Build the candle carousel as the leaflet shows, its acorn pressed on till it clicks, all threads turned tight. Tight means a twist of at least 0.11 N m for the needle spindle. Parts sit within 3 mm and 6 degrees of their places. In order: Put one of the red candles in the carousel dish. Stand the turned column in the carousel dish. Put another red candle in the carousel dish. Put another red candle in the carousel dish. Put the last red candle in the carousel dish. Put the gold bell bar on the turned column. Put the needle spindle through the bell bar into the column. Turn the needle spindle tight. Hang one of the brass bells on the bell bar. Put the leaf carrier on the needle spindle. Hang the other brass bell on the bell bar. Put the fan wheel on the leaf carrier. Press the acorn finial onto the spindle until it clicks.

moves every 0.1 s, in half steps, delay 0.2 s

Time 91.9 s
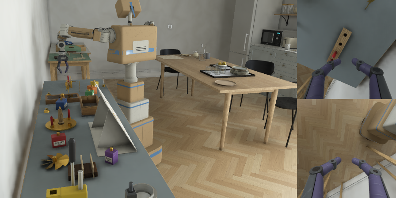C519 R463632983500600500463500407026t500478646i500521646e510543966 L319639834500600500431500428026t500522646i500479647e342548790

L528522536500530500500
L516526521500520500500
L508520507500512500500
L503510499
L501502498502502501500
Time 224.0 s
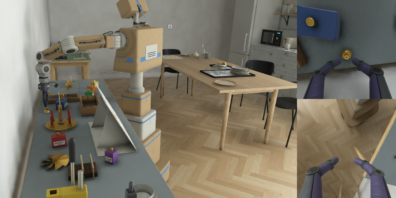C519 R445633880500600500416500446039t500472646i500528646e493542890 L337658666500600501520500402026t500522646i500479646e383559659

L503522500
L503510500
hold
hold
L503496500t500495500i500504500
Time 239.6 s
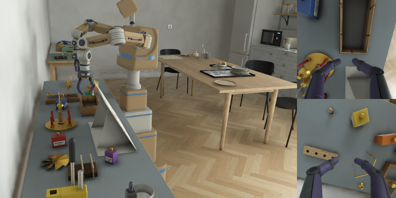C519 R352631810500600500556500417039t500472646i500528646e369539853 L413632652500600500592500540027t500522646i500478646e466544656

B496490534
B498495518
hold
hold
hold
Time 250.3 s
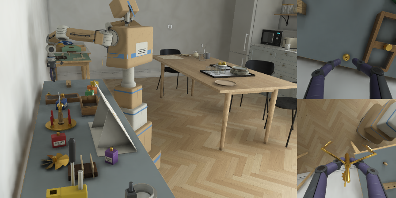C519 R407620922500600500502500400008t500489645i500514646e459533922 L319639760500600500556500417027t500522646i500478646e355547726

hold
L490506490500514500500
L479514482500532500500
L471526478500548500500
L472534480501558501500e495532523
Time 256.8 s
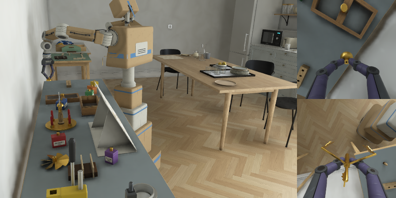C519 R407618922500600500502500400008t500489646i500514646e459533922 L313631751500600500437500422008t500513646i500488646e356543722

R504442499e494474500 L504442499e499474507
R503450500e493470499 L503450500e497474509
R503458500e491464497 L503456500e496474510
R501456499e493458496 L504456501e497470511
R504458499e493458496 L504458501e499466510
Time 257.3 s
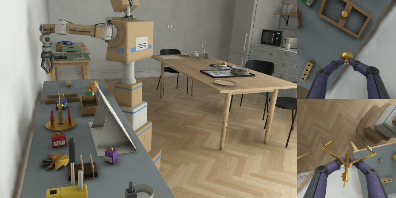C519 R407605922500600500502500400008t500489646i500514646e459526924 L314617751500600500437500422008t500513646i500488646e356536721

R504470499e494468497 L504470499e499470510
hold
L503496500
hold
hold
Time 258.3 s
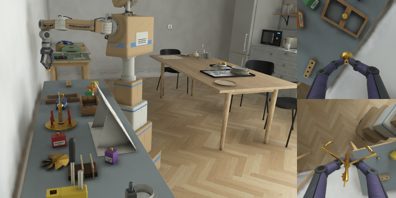C519 R408599921500600500502500400008t500489646i500514646e460519923 L314612751500600500438500422008t500513646i500488646e357531720

B466510513
B458512516
B450514520
B443516522
B438518524
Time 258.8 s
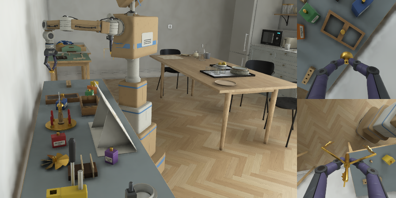C519 R415599907500600500506500400008t500489646i500514646e466519913 L328612733500600500441500419008t500513646i500488646e369530706

B435519525
B432519526
B429520527
B431520526
B431520526
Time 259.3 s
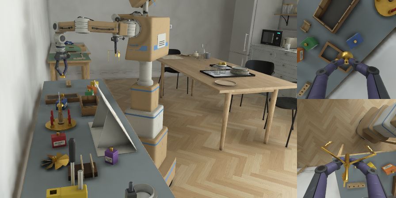C519 R430599878500600500515500401008t500489646i500514646e480519889 L360612697500600500448500414008t500513646i500488646e402531676

B435518525
B440517523
B444516521
B453514518
B459512516
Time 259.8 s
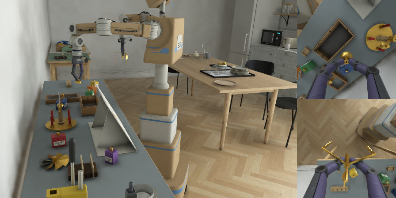C519 R449599850500600500524500403008t500489646i500514646e497519866 L395612664500600500456500410008t500513646i500488646e439531646

B468510513
B477507509
B486504505
B495503501
B499507498
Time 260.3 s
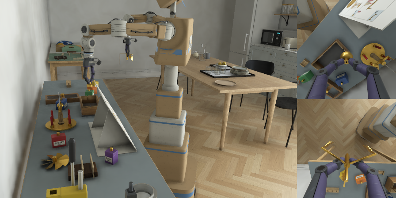C519 R460599836500600500528500404008t500489646i500514646e509519852 L415612647500600500461500408008t500513646i500488646e463531631

B499514495
B498524492
B498533488
B497541485
Rt500508497i500491497 B496548483
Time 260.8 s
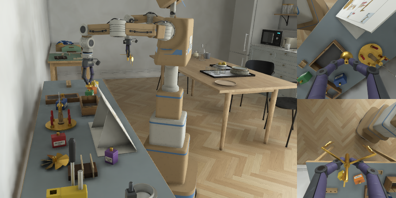C519 R460599831500600499527499404008t500489646i500514646e510519847 L412611643500600500459500409008t500513646i500488646e461531625

B496555481
B496560480
B495566478
B495567477
B495569476
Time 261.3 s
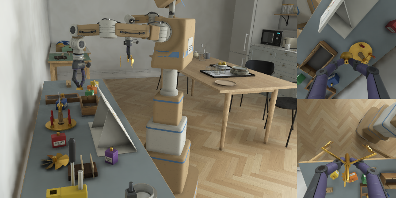C519 R463599809500600500520500402008t500490646i500514646e513519823 L402612624500600500453500412008t500513646i500488646e450531605

B495568477
B494569476
B495565478
L506496501 B495561479
B495556481
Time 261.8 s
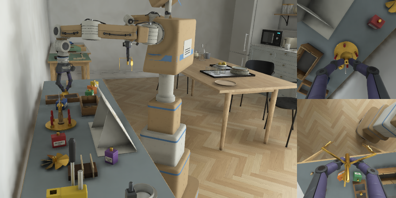C519 R463599781500600500512500401008t500490646i500515646e515519791 L387612602500600500446500416008t500513646i500488646e434531579

B496551483
B497543485
B497536488
B497527491
B498517494
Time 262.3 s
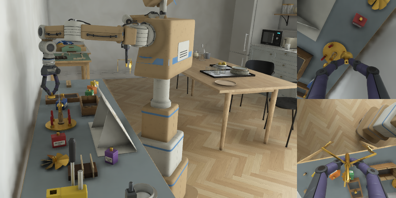C519 R462599759500600500506500400008t500490646i500515646e514519765 L375612586500600500440500420008t500513646i500488646e419531559

B499508497
hold
hold
hold
hold
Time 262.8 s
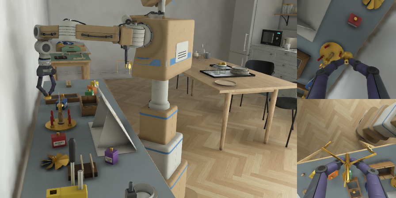C519 R462599755500600500504500400008t500490646i500515646e514519758 L372612583500600500439500421008t500513646i500488646e415531553

hold
hold
hold
L510500519500508500500
L518508538500518500500e494492523
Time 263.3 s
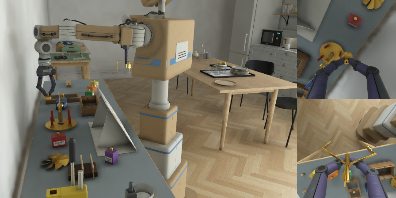C519 R462599755500600500504500400008t500490646i500515646e514519758 L372612582500600500439500421008t500513646i500488646e415531553

L526522561500534500500e492488538
L531534575501546501500e492490549
L532546573503548500500
L527550560503544500500
L518544536501530499500
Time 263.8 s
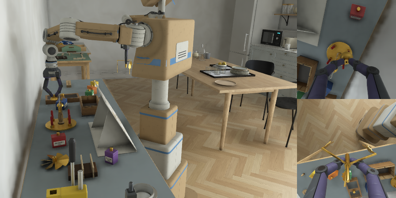C519 R462599755500600500504500400008t500490646i500515646e514519758 L377618596500600500420500440008t500513646i500488646e414529559

L510534519501520499500
L504518504
L504504499501502501500
hold
hold
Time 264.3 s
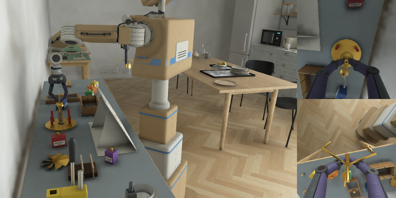C519 R462599755500600500504500400008t500490646i500515646e514519758 L380627603501600501410502457008t500513646i500488646e413534567

hold
hold
L503496497
L501496496
hold
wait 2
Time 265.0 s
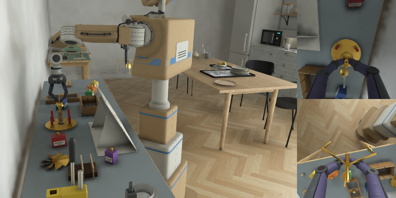C519 R462599755500600500504500400008t500490646i500515646e514519758 L380627603501600501410501457008t500513646i500488646e413534566

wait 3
L504500499
L503502500499500501500
L503504500
L503504500
L503506500
L503508500
L504508499499500501500
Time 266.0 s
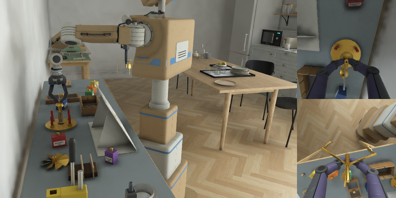C519 R462599755500600500504500400008t500490646i500515646e514519758 L380629603500600501410501457008t500513646i500488646e413535567

L503508497
L501506499
L503504500
L503502500
L504504499
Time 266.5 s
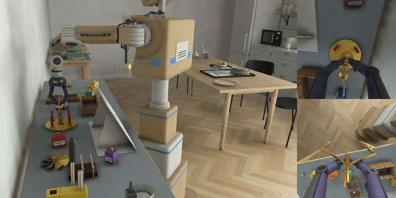C519 R462599755500600500504500400008t500490646i500515646e514519758 L379631603500600500410500457008t500513646i500488646e413536568

L503506497
L503508497
L504508499
L504508499
L503508500
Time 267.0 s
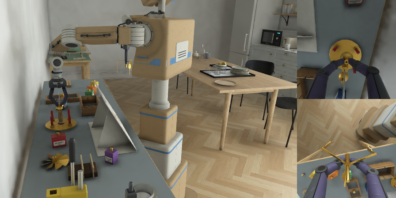C519 R462599755500600500504500400008t500490646i500515646e514519758 L379634603500600500410500457008t500513646i500488646e413538568

L503508500
L503508500
L503508497
L503506497
hold
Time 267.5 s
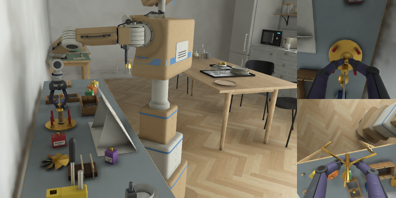C519 R462599755500600500504500400008t500490646i500515646e514519758 L379636603500600500410500457008t500513646i500488646e413539569

L503496497
hold
hold
hold
hold
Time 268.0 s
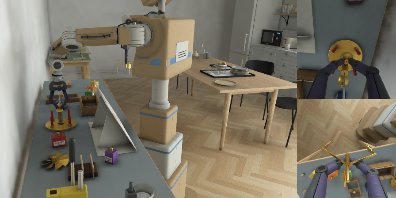C519 R462599755500600500504500400008t500490646i500515646e514519758 L379637603500600500410500457008t500513646i500488646e413540569

hold
Lt500496499i500506498
Lt500499500i500501500
Lt500502500i500498500
Lt500504500i500496500
Lt500506500i500494500
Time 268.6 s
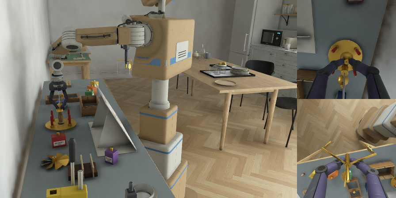C519 R462599755500600500504500400008t500490646i500515646e514519758 L379637603500600500410500457009t500513646i500487647e413540569

Lt500505500i500494500
Li500496500
hold
R506496500 L504488499
R514494503t500506497i500489496 L504468499
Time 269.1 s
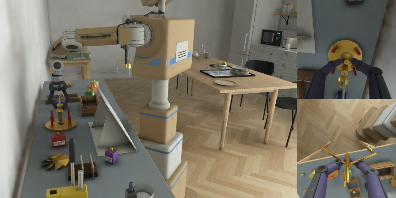C519 R462599755500600500504500400008t500490646i500515646e514519758 L379637603500600500410500457023t500520646i500481647e413540569

R524490507e517488506 L503442494t500505500i500496500
R531484512e523478506 L500418486
R535480513e525476506 L497402477
R538476516e528474506 L496392470t500501500e509434477
R537478515e528474503 L496396467e510428482
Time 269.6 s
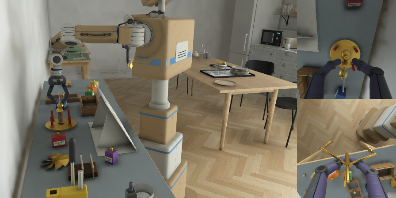C519 R466598757500600500504500400008t500489646i500514646e518517759 L379627602499600500410500457029t500524646i500478647e413533565

R532482513e523476500 L498408466e513434490
R527486510e516480499 L498428469e510452493
R518490507e510486499 L498452475e507472496
R511494503e503490497 L497472483
hold
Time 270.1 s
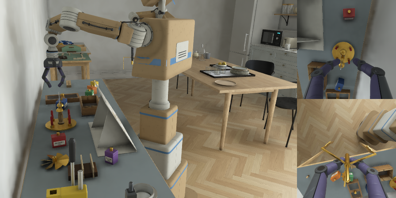C519 R474593761500600500504500400008t500489646i500514646e527510761 L378601593500600500410500457032t500525646i500476647e416516557

R504496499
L504498499
hold
B500500503
B498500512
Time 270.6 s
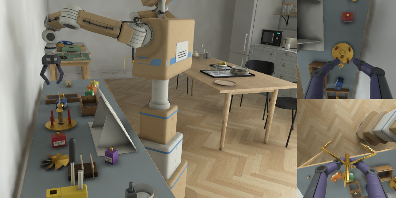C519 R475593761500600500504500400008t500489646i500514646e528509761 L377599592500600500410500457032t500525646i500476647e417515557

B496501525
B495501538
L503498494 B493501550
B491501561
B490502569
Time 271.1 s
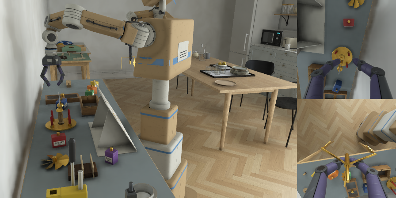C519 R466593756500600500512500401008t500489646i500514646e516509760 L383599579500600500414500450032t500525646i500476647e427515545

B490502574
B489502578
B488501579
B489501578
R504498500 B490502574
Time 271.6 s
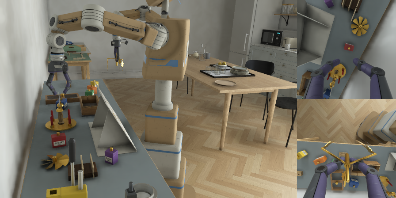C519 R440593734500600500537500407008t500489646i500514646e487509750 L405599542500600500429500429032t500525646i500476647e458515520

B490502568
B491501559
B493501548
B495501536
B497501523
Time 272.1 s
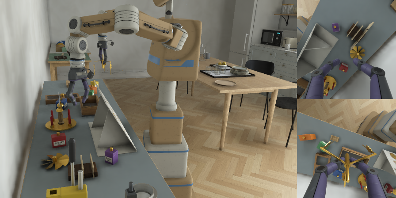C519 R424593711500600500557500418008t500489646i500514646e468509739 L432599515500600500447500415032t500525646i500476647e484515507

B499500511
B501500509
B502500518
B504501531
B505501544
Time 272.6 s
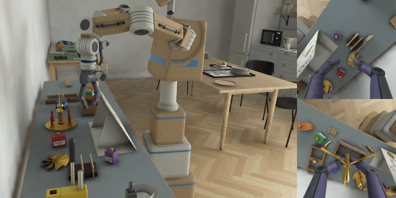C519 R418593701500600500564500423008t500489646i500514646e460509733 L443599507500600500454500411032t500525646i500476647e495515504

B506501555
B507501564
B508502572
B509502576
B509502578
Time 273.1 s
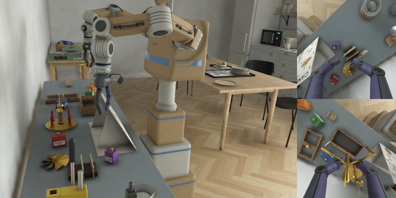C519 R403593676500600500578500437008t500489646i500514646e435509712 L465599491500600500473500404032t500525646i500476647e520515496

B509502579
B508502578
B508501572
B507501563
B506501555
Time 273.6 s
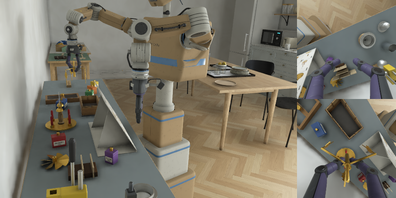C519 R390593636500600500592500461008t500489646i500514646e411509680 L501599474500600500500500400032t500525646i500476647e552515496

B505501545
B504501532
B502501518
hold
hold
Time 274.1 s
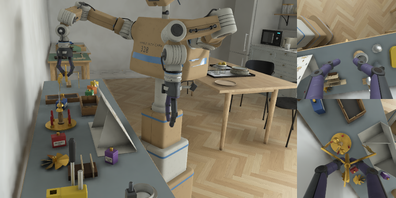C519 R388593611500600500597500476008t500489646i500514646e403509661 L524599470500600500516500401032t500525646i500476647e569515498

hold
hold
hold
hold
hold
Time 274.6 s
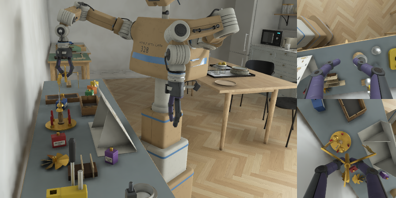C519 R388593610500600500597500477008t500489646i500514646e403509660 L525599470500600500517500401032t500525646i500476647e569515499

R490500506
R475504511500498500500
R460516514498494499500
R454526515498492499500
R457536514500492500500
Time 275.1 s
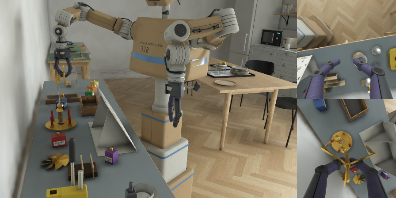C519 R385594611501600500598499478008t500489646i500514646e403510660 L525599470500600500517500401032t500525646i500476647e569515499

R470538512499492502500
R484532507
R494522506499498502500
R501510503
hold
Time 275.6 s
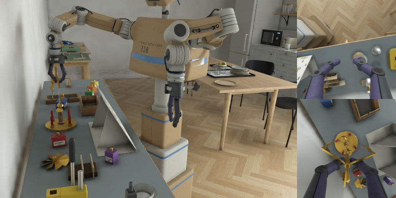C519 R376604614501600499599499484008t500489646i500514646e401516659 L525599470500600500517500401032t500525646i500476647e569515499

hold
hold
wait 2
R504496500
hold
hold
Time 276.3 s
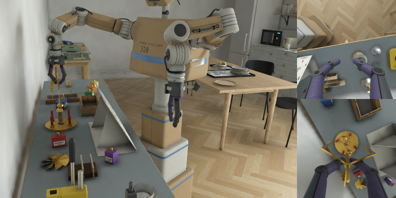C519 R376605614501600499599499484008t500489646i500514646e401516659 L525599470500600500517500401032t500525646i500476647e569515499

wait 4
R502498501
R502502501
R502504501
R501506503
R502506504
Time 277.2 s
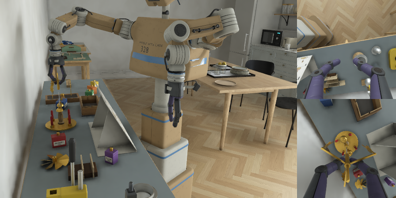C519 R376605613501600499599499484008t500489646i500514646e401516659 L525599470500600500517500401032t500525646i500476647e569515499

R503508502
R502506501
R502504501
R503502502
R503502502
